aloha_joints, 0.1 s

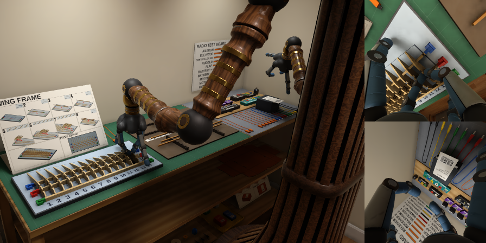R joints 45 -2 -4 125 0 -83 -110, 519 -621 1008, 49 -42 -77, 42 88 -22, 37, tips 0 -29 163, 146 0 157, 0 28 163, -146 0 158. L joints 92 32 -98 100 29 -95 99, 528 435 814, 1 4 -100, -1 -100 -4, 0, tips 0 9 178, 115 0 177, 0 -8 178, -123 0 175. Torso joints 504. Base. Camera -478 1077 1483, 67 -62 -40, -66 -75 5
[1.609, 0.556, -1.711, 1.754, 0.505, -1.652, 1.736, 0.00, 0.000, 0.009, 0.178, 0.115, 0.000, 0.177, 0.000, -0.008, 0.178, -0.123, 0.000, 0.175, 0.783, -0.027, -0.061, 2.178, 0.005, -1.450, -1.923, 0.19, 0.000, -0.029, 0.163, 0.146, 0.000, 0.157, 0.000, 0.028, 0.163, -0.146, 0.000, 0.158, 0.504, 0.000, 0.000, 0.000]

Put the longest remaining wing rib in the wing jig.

[1.609, 0.556, -1.711, 1.754, 0.506, -1.652, 1.736, 0.00, 0.000, 0.010, 0.177, 0.115, 0.000, 0.177, 0.000, -0.009, 0.178, -0.126, 0.000, 0.172, 0.783, -0.027, -0.061, 2.178, 0.005, -1.450, -1.923, 0.19, 0.000, -0.029, 0.163, 0.146, 0.000, 0.157, 0.000, 0.028, 0.163, -0.146, 0.000, 0.158, 0.504, 0.000, 0.000, 0.000]
